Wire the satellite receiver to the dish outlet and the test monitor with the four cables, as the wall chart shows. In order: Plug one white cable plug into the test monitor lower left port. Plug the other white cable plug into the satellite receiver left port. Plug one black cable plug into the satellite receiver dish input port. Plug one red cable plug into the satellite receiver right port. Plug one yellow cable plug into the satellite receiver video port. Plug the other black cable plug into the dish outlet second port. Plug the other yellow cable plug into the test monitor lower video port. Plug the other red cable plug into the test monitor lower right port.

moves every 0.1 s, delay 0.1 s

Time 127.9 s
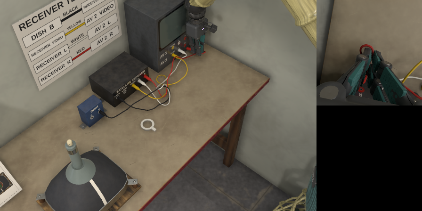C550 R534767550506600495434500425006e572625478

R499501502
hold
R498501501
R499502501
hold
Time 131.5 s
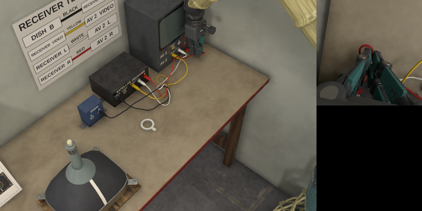C550 R532768549506600495434501425006e570626477

R498498500
hold
R499499501
R499498501
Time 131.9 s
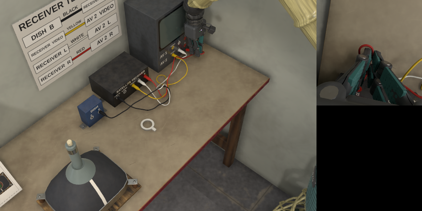C550 R532768549506600495434501425006e570625477

R499498501
R499499502
R500499502
R500499502
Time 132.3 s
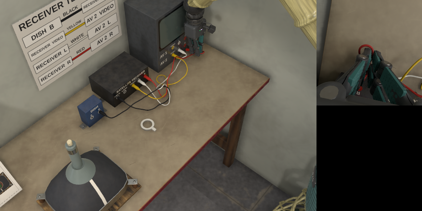C550 R532767550506600495434501425006e571625477

hold
R500500502
hold
R499500502
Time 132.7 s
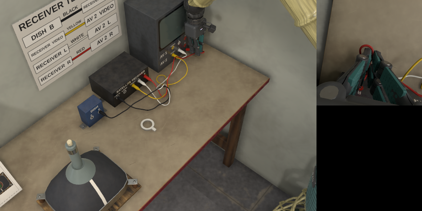C550 R532767550506600495434501425006e571625478

R499499502
R500500502
R500501502
hold
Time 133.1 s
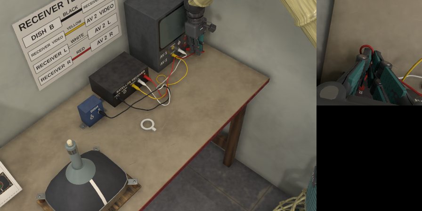C550 R533767551506600495434500425006e571625478

R499501501
R499501502
hold
R499501501
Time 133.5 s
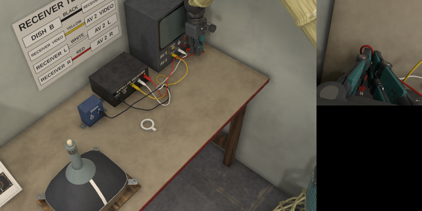C550 R533767551506600495434500425006e571626479

R499502501
R498502501
hold
hold
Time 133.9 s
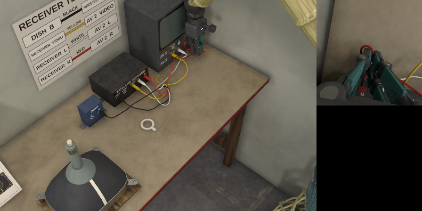C550 R533768551506600495434501425006e571626479

R498501500
hold
R498502500
R497501500
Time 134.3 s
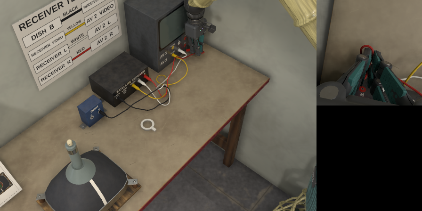C550 R533768551506600495434501425006e570626479

hold
hold
R497501500
R497501499
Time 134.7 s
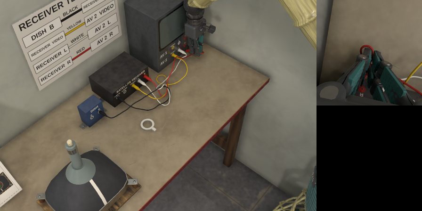C550 R532769551506600495434501425006e570627479

R497500499
hold
R498499499
R497499500
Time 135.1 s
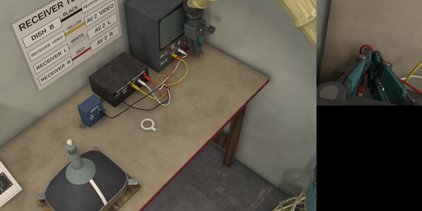C550 R532769551506600496434501425006e570627479

R497499499
hold
R497498499
hold
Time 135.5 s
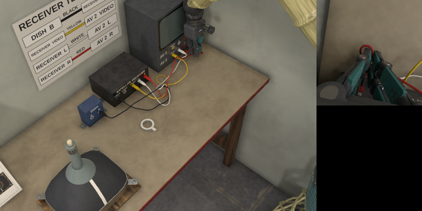C550 R531769551505600496433500425006e570626479

R497497500
R498497500
R498497500
R498496500
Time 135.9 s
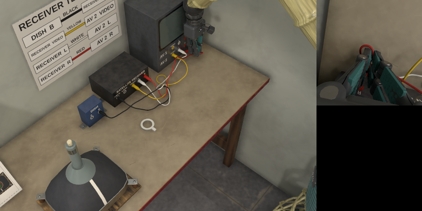C550 R531768551505600496433500425006e570626478

R498495501
R499496501
R499497501
R500498502
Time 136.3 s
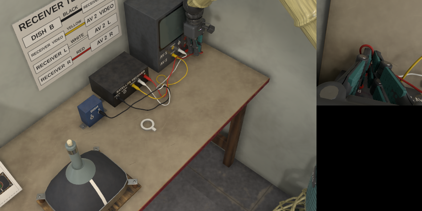C550 R531768551505600497434501425006e571626478

R500498503
hold
R500500502
R500501502
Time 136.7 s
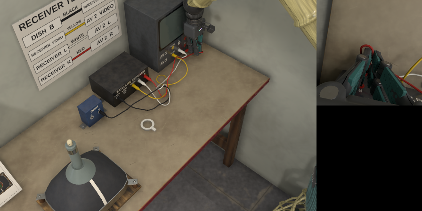C550 R531767551505600498434502425006e570626478

hold
hold
R499501501
R499502501
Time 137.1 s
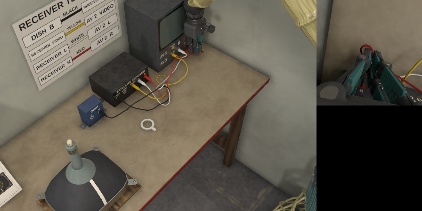C550 R531768552505600498434501425006e571626478

R499503500
R499502499497500499500
hold
R499501501497500499500
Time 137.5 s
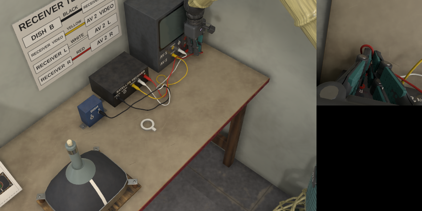C550 R531768552504600498434501425006e571626479

hold
R500501501497500499500
hold
R499501501
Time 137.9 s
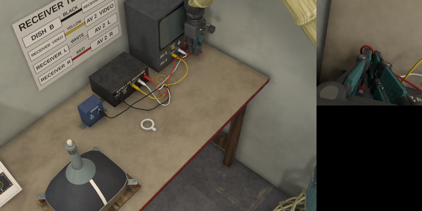C550 R531768552503600497434500425006e572626479

hold
hold
hold
R499500501498500497500
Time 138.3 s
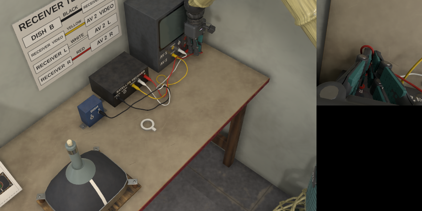C550 R531768552503600497434500425006e572626479

R499499501497500495500
hold
hold
R498497501499500499500
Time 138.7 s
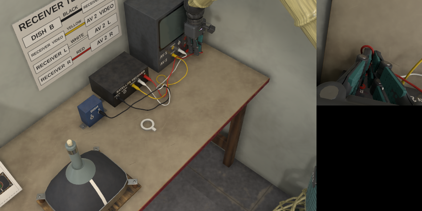C550 R531768552504600497433501425006e571626479

R497495502501500502500
R497495502
R497496502
hold
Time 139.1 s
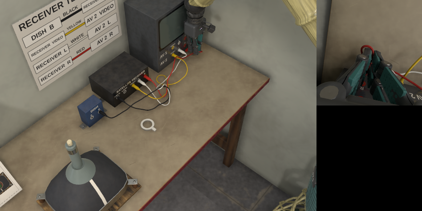C550 R531767552502600498433500426006e572625479

R497498502500499500500
hold
hold
hold
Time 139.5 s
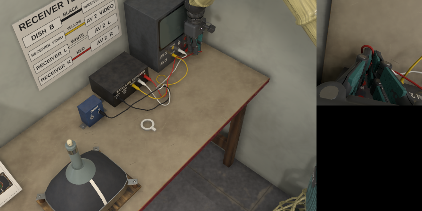C550 R530767552501600499434500425006e572625479

R497498502
hold
R496498503
hold
hold
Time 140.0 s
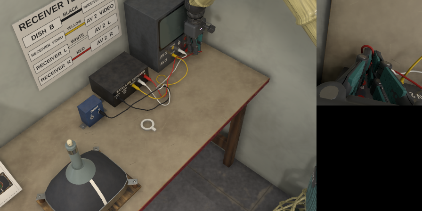C550 R530767553501600499434500425006e573625479

hold
R501497499
R505497495
R508498492
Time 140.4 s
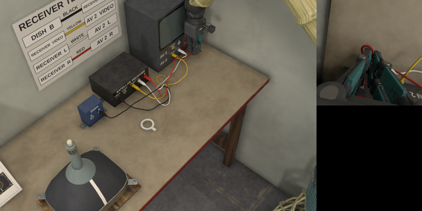C550 R531767552502600498434500425006e573624478

R510499490
R510499491
R510500492
R509500495
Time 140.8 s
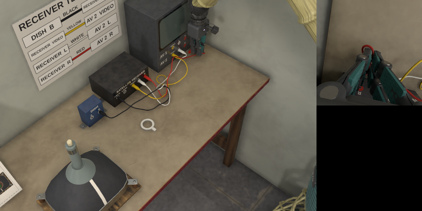C550 R535767548502600498434500425006e575621477

R508500496
hold
hold
hold
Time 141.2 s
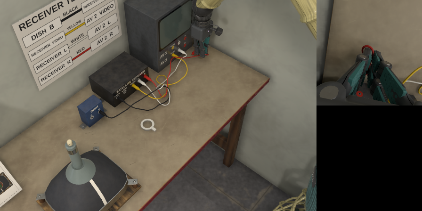C550 R537767547502600498434500425006e576620477

R497500500500501499500
R494499500500502499500
R493499502
R495499504
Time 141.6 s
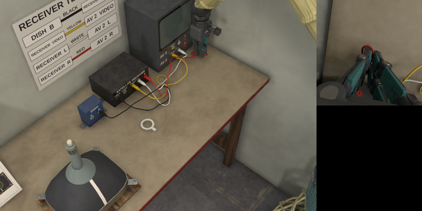C550 R535767548503600498433501426006e574622476

R495500505
R494500505
R496499503
hold
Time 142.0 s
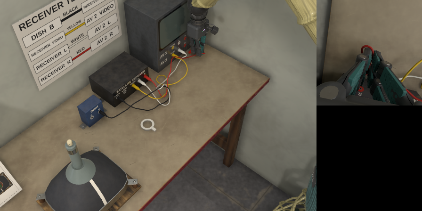C550 R533767550503600498433501426006e573623477

hold
R500500499
hold
hold
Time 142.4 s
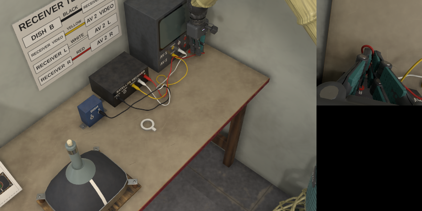C550 R533767550503600498433501426006e573623477

hold
R497499502
R495498505
R494499505
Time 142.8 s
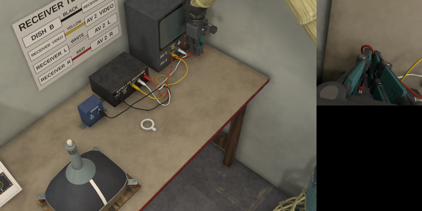C550 R532766551503600498433501426006e573624478

R495499504
R497499502
hold
hold
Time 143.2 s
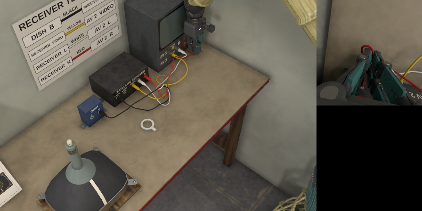C550 R531766552503600498433501426006e572624478

R498499501
R497499502
R496499503499500499500
R496498503
R496498503
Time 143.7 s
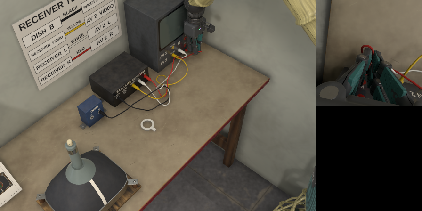C550 R530767552502600500432501426006e572625478

hold
hold
R501498499
R506498495
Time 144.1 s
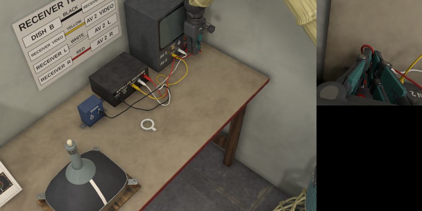C550 R530767552502600499432501426005e572624478

R509499491
R511499490e502495493
R512499490
R511500491
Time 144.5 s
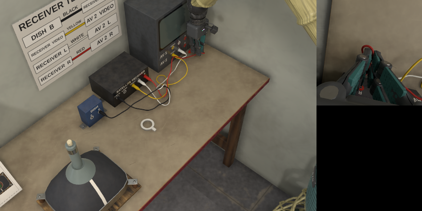C550 R535766548503600498432500426005e573622476

R510501494
R509501497
R505500498
hold
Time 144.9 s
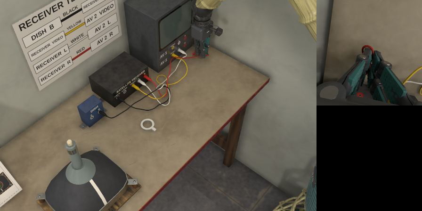C550 R538767546503600498432500426005e575621476

hold
hold
R496500501501500501500
R492500502502501502500
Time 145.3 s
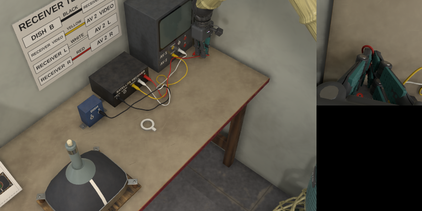C550 R537767547503600498432501426005e575621476

R492499503
R493499504
R494499505
R494500505
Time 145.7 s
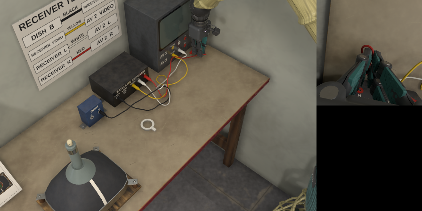C550 R534767549502600499432501427005e574622476

hold
R499500501
hold
hold
R497499502
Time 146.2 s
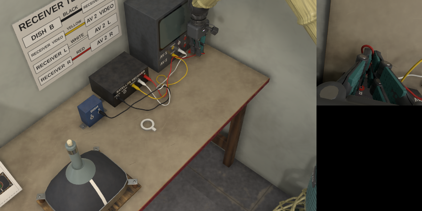C550 R533767550502600499432501427005e573623477

R495498504
R494499504
R495499504
hold
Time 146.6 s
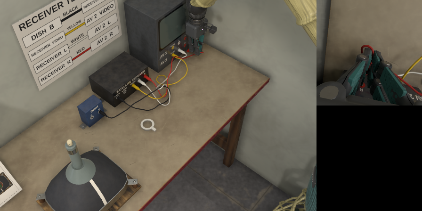C550 R531767552502600499432501427005e572624477

R499499501
hold
hold
R499499500
R498499501
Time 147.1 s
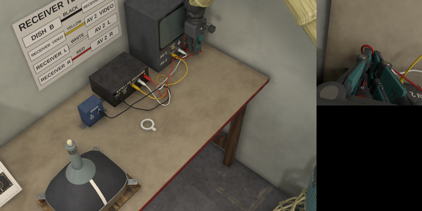C550 R531766552502600499432501427005e572624478

R497500502
R497500502
hold
hold
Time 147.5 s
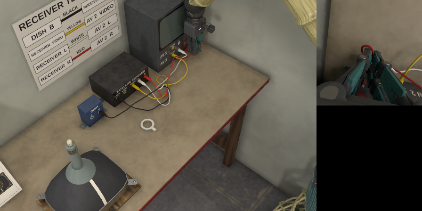C550 R530766553501600500432501427005e572624478

hold
R503500498
R507500494
R510500490
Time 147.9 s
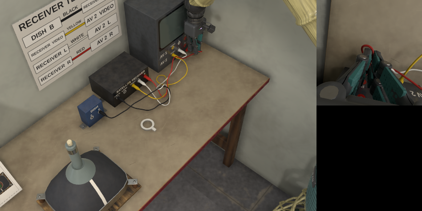C550 R532767551502600499432501427005e573624478

R511498489
R511499490
R511500492
R511501494
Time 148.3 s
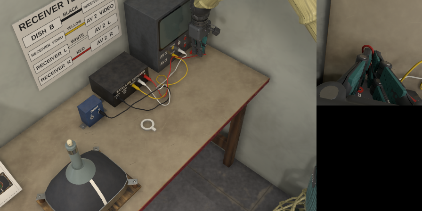C550 R536767547502600499432501427005e575621476

R509500497
R505500498
hold
hold
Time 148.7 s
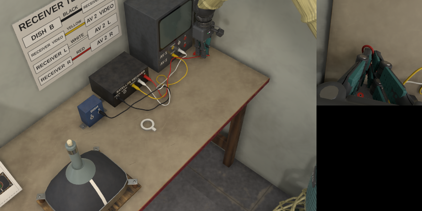C550 R538767546502600499432501427005e576620476

R500500500
R501498499500499500500
R503489495500498500500
R505479490500497501500
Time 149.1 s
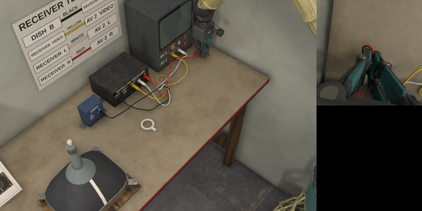C550 R539765546502600499433501426005e577618475

R508468484500495501500e517478479
R510463480500491500500
R508468474501482500500
R506477469500473500500
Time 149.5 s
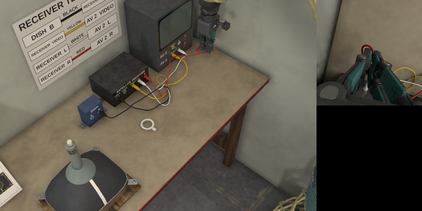C550 R543750535500600501451501413005e587607465

R503487468499468500500
R501494468499466500500
R500497468500465500500
R499497469500465500500
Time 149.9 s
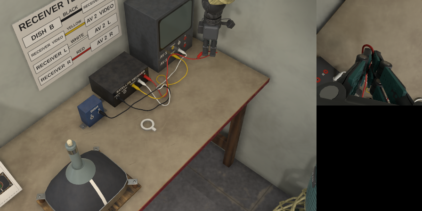C550 R543748523500600501494501400005e599601464

R497502470500466500500
R496509471499467500500e509499509
R493516474499468500500
R491520476500471500500
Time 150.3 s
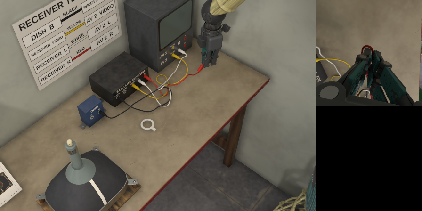C550 R540752509501600500549500413005e603600467

R491520481500476500500
R492517485499481500500
R495513489499487501500
R497509493500492501500
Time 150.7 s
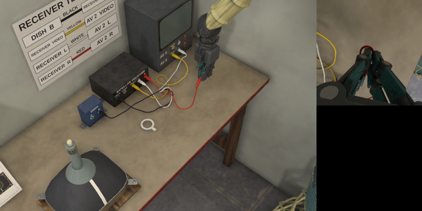C550 R537759504501600500568500427005e600603472

R499503496500496500500
hold
R500499500
hold
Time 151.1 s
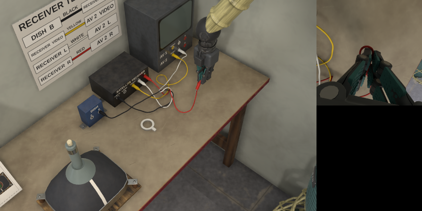C550 R537760503501600500571500430005e599604473

R501501499
R507503493500499500500
R513506486500497500500
R516507482500496501500
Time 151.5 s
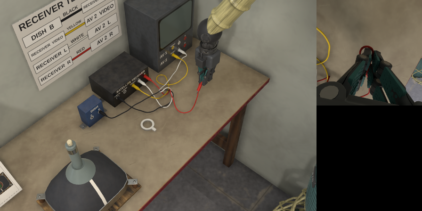C550 R540762499500600500573500432005e600603472

R518508481500496500500
R519510488500497500500
R518510496500498500500
R514509504
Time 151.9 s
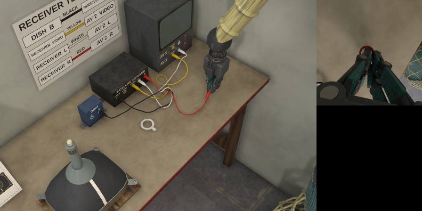C550 R548766495500600500576500435005e601602471

R510507508
R505504506
hold
hold
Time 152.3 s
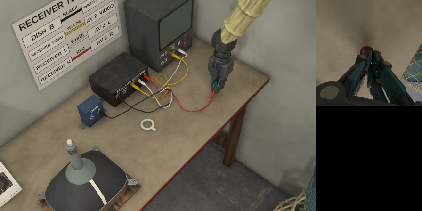C550 R550768497500600500576500435005e602603474

hold
R500500500
R502501501
R503502503
